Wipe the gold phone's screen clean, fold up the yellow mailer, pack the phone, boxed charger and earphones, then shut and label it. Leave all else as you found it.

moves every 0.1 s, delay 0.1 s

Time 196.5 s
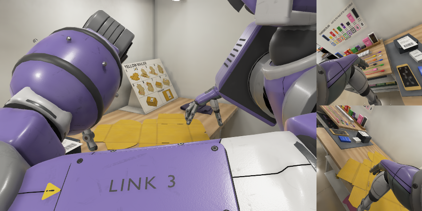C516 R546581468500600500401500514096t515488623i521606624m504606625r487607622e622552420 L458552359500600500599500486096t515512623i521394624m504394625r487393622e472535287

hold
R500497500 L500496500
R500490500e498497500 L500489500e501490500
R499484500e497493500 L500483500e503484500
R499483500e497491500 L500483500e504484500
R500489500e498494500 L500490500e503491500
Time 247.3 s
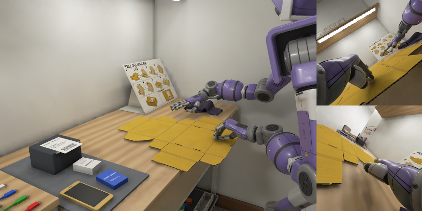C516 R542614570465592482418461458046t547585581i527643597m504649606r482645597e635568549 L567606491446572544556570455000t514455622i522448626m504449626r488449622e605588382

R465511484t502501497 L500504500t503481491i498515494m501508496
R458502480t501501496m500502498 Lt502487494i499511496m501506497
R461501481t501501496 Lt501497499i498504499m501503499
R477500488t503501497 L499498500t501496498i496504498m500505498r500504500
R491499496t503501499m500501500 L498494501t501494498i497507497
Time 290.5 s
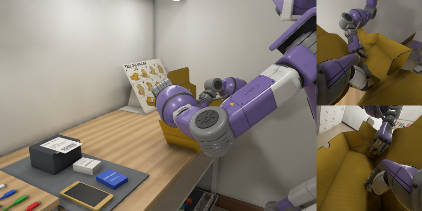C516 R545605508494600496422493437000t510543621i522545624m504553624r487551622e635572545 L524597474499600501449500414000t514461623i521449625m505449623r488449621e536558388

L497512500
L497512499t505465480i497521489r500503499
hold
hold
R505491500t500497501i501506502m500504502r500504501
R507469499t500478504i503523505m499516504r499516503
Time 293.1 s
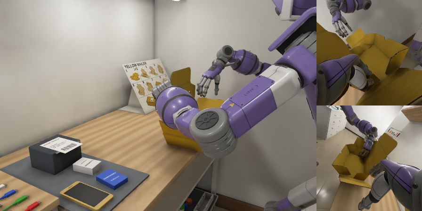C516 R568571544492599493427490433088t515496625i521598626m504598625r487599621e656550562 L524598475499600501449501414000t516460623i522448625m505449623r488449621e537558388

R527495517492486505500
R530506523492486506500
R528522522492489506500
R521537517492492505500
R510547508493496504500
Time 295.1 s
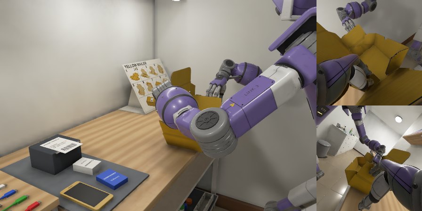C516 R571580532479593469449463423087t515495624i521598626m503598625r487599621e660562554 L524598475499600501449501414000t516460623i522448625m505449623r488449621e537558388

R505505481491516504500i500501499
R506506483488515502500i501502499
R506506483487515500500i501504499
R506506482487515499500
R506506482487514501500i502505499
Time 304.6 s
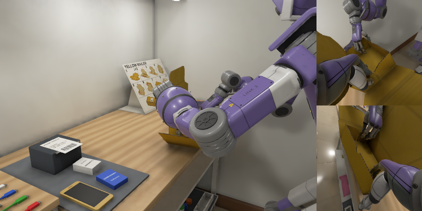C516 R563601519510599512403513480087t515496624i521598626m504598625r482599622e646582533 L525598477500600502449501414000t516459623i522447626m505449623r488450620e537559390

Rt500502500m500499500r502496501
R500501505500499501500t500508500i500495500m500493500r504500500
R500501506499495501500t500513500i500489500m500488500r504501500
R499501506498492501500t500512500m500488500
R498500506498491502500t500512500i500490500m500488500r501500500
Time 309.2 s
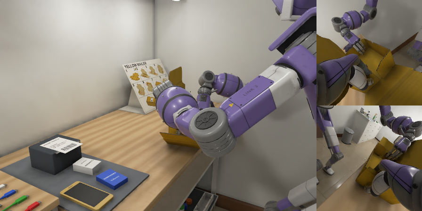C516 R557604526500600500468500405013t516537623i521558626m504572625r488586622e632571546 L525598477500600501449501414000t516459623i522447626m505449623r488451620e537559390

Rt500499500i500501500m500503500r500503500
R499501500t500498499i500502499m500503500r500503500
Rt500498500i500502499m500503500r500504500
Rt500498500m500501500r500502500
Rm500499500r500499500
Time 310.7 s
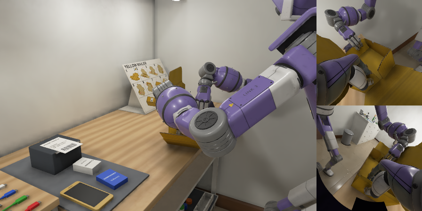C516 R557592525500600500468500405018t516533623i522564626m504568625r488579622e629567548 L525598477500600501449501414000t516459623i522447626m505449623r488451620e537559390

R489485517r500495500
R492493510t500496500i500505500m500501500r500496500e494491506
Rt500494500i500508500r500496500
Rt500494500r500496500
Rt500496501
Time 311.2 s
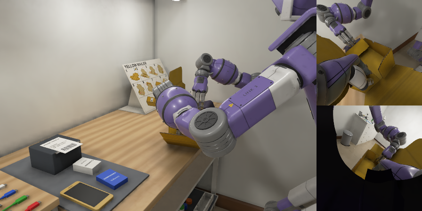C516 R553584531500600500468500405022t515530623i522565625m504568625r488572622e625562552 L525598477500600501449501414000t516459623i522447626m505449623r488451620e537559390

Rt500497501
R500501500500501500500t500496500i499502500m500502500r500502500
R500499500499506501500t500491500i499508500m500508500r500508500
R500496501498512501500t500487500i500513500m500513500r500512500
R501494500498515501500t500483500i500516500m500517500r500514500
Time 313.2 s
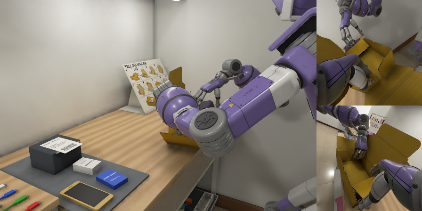C516 R559583520490599489405487471088t515495624i521598625m504598625r488599621e650575543 L525598477500600501449501414000t516459623i522447626m505449623r488451620e537559390

R499510488498516499500
R496513488499516499500
R494516489500515498500
R493516491500515498500
R491514493500514498500
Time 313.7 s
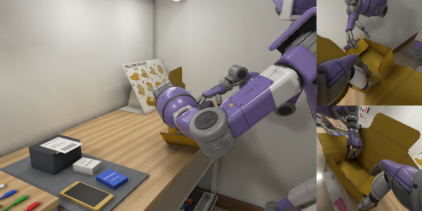C516 R558588513488599489401488501088t515495624i521598625m504598625r488599621e651582533 L525598477500600501449501414000t516459623i522447626m505449623r488451620e537559390

R489511495500511499500
R486509498500508499500
R485506501500505498500
R488503502
hold
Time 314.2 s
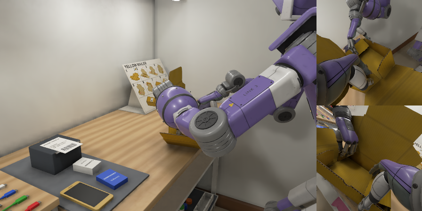C516 R553594511489599491402491520090t515494624i521598625m504598625r488599621e645586524 L525598477499600501449501414000t516459623i522447626m505449623r488451620e537559390

Rt500503500
Rt500503501
R499502500
R499507500500500499500t500503501
R499513500500500497500r499500500
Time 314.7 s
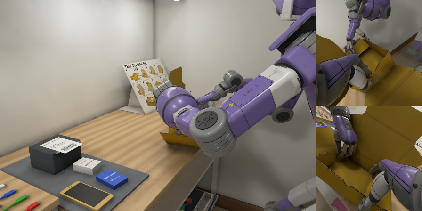C516 R552594511489599491402491520090t515494624i521598625m504598625r488599621e644586524 L525598477499600501449501414000t516459623i522447626m505449623r488451620e537559390

R499513501501501493500
R499510502503502488500t501503500
R500508504505502485500
R501508505505502484500r499499501
R503506506505501484500
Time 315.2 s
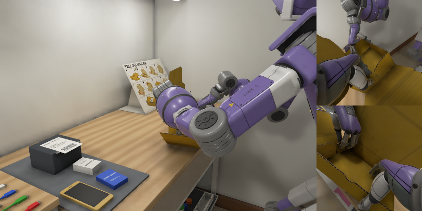C516 R553599512507600497403508522088t516495624i521598625m504598625r488599621e637586524 L525598477500600501449501414000t516459623i522447626m505449623r488451620e537559390

R504504507505499485500t499503501
R504502509504499488500t498503501
R504500509504499492500
R503500508504499496500t498503501r499498500
R503500508t498503501r499497500
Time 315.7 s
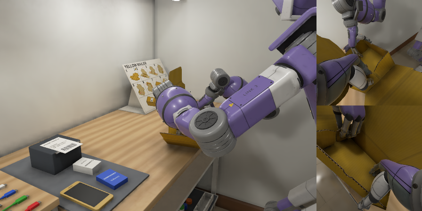C516 R556600515527596506406525522087t516496625i521598625m504598625r489601622e628583527 L525598477500600501449501414000t516459623i522447626m505449623r488451620e537559390

R504500509501495501500r498496500
R505501510501489503500t498502500
R506502510500486504500
R506502510500486504500t499500500r496496501
R506502510500486504500t500498500r496495501
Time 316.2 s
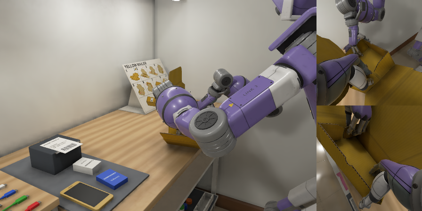C516 R558601519522597511402521505085t514498625i521598625m504598625r490600621e634582531 L525598477500600502449501414000t516459623i522447626m505449623r488451620e537559390

R506502510500485504500t501498499r495495501
R505501510500485504500t501498499r495495501
R505501510500486504500r495494501
R503501508500491503500r495494501
R501500505500497501500
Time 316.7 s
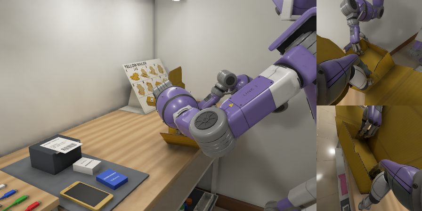C516 R560602522511598515404514476088t515496624i521598625m504598625r488601621e644579538 L525598477500600502449501414000t516459623i522447626m505449623r488451620e537559390

Rr496493501
hold
Rt500503500i500498500m500498500r498495501
R499500505500498500500t500509500i500493500m500492500r500498501
R498501507499495501500t500513500i500488500m500487500r501499500
R498501507498493501500t500513500i500489500m500487500r500499500
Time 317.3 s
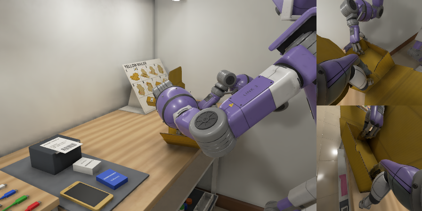C516 R560602523510598515405514471077t515501624i521593626m504593625r488600622e645578539 L525598477500600502449501414000t516459623i522447626m505449623r488451620e537559390

R497500506498492501500t500513500i500489500m500488500r499500500
R496500506498492501500t500512500i500488500m500488500
R496500506498492501500t500511500i500488500m500501500
R497500505499491501500t500509500i500488500
R497500505498491501500t500508500i500487500
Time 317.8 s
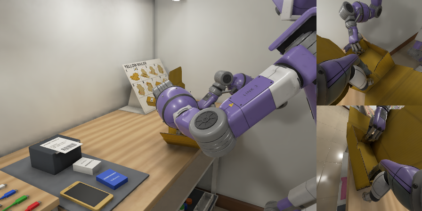C516 R559602525506599512411511456043t515520624i521574626m505582625r488600621e645575542 L525598477500600502449501414000t516459623i522447626m505449623r488451620e537559390

R497500504498491501500t500508500i500494500m499501500
R496501504498491501500t500498500i500498499m499499500r500499500
R496501503498491501500t501507498i499493498m500496500r500498500
R496500504498491501500t503521493i499485495m500491499r500496501
R496500504498491501500t504534486i499478492m500488498r500493501
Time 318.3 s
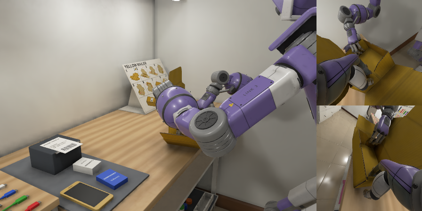C516 R557602527502600509420507440031t515529623i521566625m504582625r488599621e644573545 L525598477500600502449501414000t516459623i522447626m505449623r488451620e537559390

R496501504498491501500t503526488
R496500503498491500500t503522489i499478492m500490498r500496500
R495499502499491500500i499478492r500496500
R495500501499491500500t503521490i499477491r500496500
R495500501499491500500t503523489i498477491m500494499r500496500
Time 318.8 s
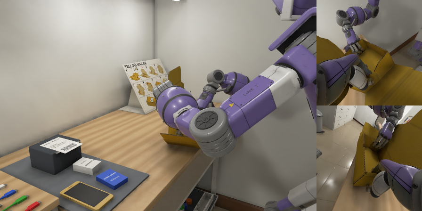C516 R556602528500600506431505427008t516542620i523560624m504570623r488591622e641571546 L525598477500600502449501414000t516459623i522447626m505449623r488451620e537559389

R495500501499491500500i495479492r500496499
R494500501499490500500t503521490i492482493m500497500r500496499
R494500500499490500500t503518492i494483493m500499500r500496499
R495500499498490499500t503513495i496485494m500502501r500496500
R495500499498490499500t503508498i497489496m500501501
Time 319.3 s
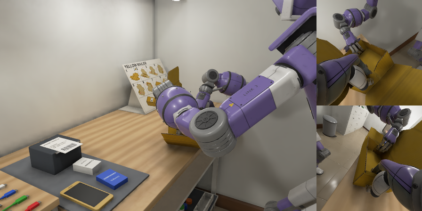C516 R554602528500600504445503416007t515540621i522558625m504567623r488584621e636570547 L525598477499600502450501414000t516459623i522447626m505449623r488452620e537559389

R494500499499491500500t503504499i498492498m500502501
R494500499499491500500t503502499i499495498m500502500r500499500
R495500499499490500500t502501500i499497499m500503501
R495501500499490500500t501500500
R496501502499491500500t500506498m500501500r500499500
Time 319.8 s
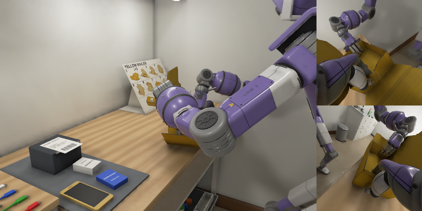C516 R552602528500600501461501408014t518535623i521557625m504570625r488582621e630568547 L525598477499600502450501414000t516459623i522447626m505450623r488452620e537559389

R497501502499494500500t500510497i500495498m500499499r500498500
Rt499510497
Rt499511497i500493498m500498500r500498500
Rr500498500
Rt499509497 Lt503471485i498520490m500506497
Rt498505498 L500509498t501487495i499509497m500503499r500501500
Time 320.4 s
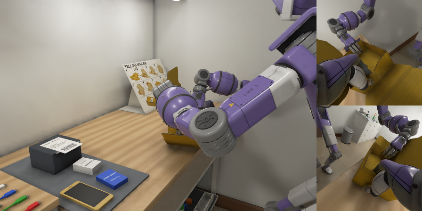C516 R551602529500600500468500405011t518538623i521558625m504569624r488579621e627567547 L525598477499600502450501414000t516459623i522447626m505450623r488452620e537559389

Rt498502499i500495498m500501500r500499500 L500507499t500501500i501500500m500499500r500499500
Rt498500500i500496499m500502500 L500504499i501499500
Rt498499500i500497499 L501500500t500502500i500499500m500498500r500498500
Rt499501500 L501488499t500502500i500499500m500498500r500497500
L501475498t500504500i500496499m500495500r500494500
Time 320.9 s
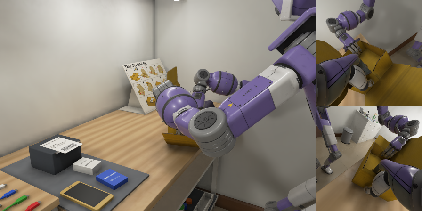C516 R551602528500600500468500405014t516535623i521558625m504570624r488578621e626567547 L525598477500600500449500414002t516462623i522444626m505447623r488450620e537559390

L501469498t500508501i500490499m500491501r500491501
L501469498t499506501i499491498m500491501r499489502
L501479498t499504501m500493501r499491502
Li499500500m500497501
Ri500498499 L500500500i500502501
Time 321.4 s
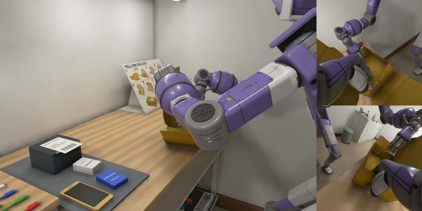C516 R551602528500600500468500405014t516535624i521558625m504570625r488578621e626567547 L526584476500600500449500414020t515469624i521433625m505436625r487437622e534554389

Lt500501500r500499500
L500499501t500498500m499501500r500502500e498496499
R500500498499501499500 L502483503t500496500i500506500m499505500r500505500
R499500496499502498500 L505464505m500505500r500505500
R499500496499502498500 L508467507503495500500t500496500i500506500m500505500r500506500
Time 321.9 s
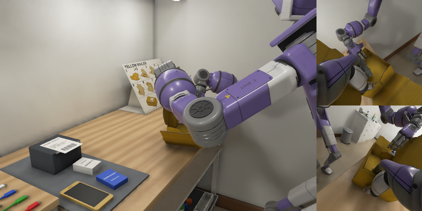C516 R551602528501600499467500406015t516534624i521558625m504570625r488578621e626567547 L526579476500600500449500414014t515467624i521438626m504438625r487439622e532552390

R499501496499502498500 L509483508507489499500t500496500i500506500m500505500r500506500
R499501495499502497500 L510495508509485499500i500506500m500505500r500506500
R498500495499502497500 L510500508510484499500t500496500i500507500m500505500r500505500
R498500495499502498500 L511501510510484499500t500496500m500505500
R499500495499502498500 L513502512510483499500t500496500m500504500
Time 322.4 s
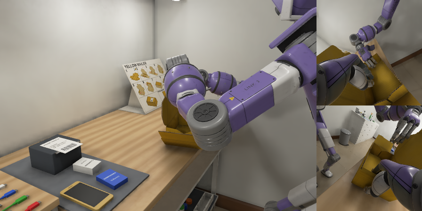C516 R550602526505600498463500407015t516534624i521558625m504570625r488578621e625568546 L531572482499599514470513405000t515462624i521447626m504446625r487448622e534552386

R499500496499502498500 L515502513510483499500t500496500i500502499
R499500496499502498500 L515501513511484499500t500497499i500503499m500501499
R498500496499502498500 L515501513511483499500t501486495i499510496m501505498
R498500496499502497500 L515502513510483499500t501488495i499508496m500504498
R499500496499502497500 L515502513510483499500t500497499i500503499m500501500
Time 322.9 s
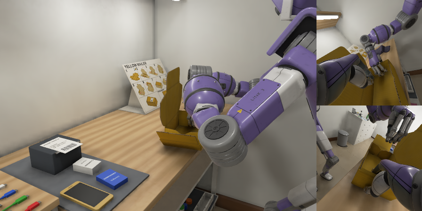C516 R550602523509599495460500408015t516534624i521558625m504570625r488578621e623568545 L539573489494595532502532405000t515458624i521449626m504451625r487449622e541561382

R499500495499503498500 L513502512510484500500
R499500495499503498500 L512502511510484500500
R499500496499502498500 L512503511511483500500
R498500496499502498500 L513505514509485501500
R498500496499502498500 L516508519507487502500
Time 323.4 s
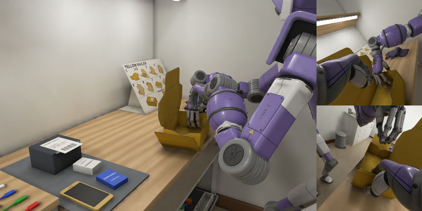C516 R549602521513599493456500410015t516534624i521558625m504570625r488578621e622568544 L546574497483587546530549418000t515458624i522449626m504451625r487449622e557577387

R499500496499502498500 L517510523507489503500
R499500496499502498500 L517512524507489504500
R499500495499502498500 L516514525507488505500
R499500495499502498500 L516514525507488505500
R499500497499501498500 L511509517505492504500
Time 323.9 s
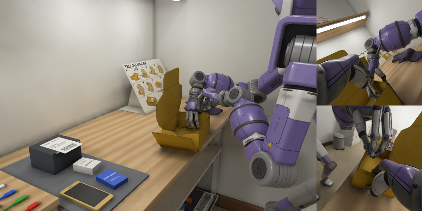C516 R549602518517598491452500412015t516534624i521558625m504570625r488578621e621569543 L554580510467579551543561434000t515458624i522449626m504451625r487449622e582591401

hold
L500501500
hold
hold
hold
L500500500
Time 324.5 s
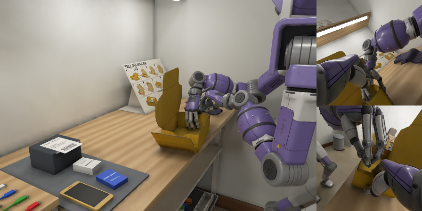C516 R548602517518598490452500412015t516534624i521558625m504570625r488578621e620569543 L556581513462576552545564438000t515458624i522449626m504451625r487449622e592592405

R501500500
L501499500
hold
L500500500
hold
L501502500500498500500
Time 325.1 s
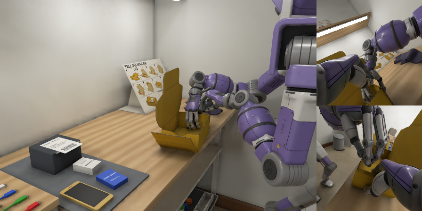C516 R549602517518598490452500412015t516534624i521558625m504570625r488578621e620569543 L556581513462576552545564438000t515458624i522449626m504451625r487449622e592592405

L504508502500493500500e516502505
L506511503500491500500e517502506
L504510502e506501502
L501509500e498500497
L500509499e497499496
